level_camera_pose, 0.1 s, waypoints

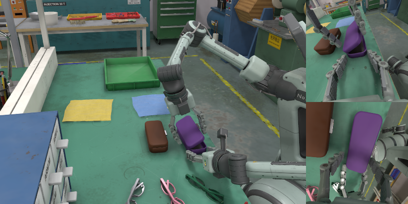R 127 542 829, 32 95 7, 92 -33 20, 80. L 155 579 776, -23 44 87, 97 0 26, 65. Camera 599, 0 45 89, 100 0 0
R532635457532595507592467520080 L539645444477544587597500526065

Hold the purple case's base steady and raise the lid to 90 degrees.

R531635457518598503596482521080 L539645444477544587597500525050
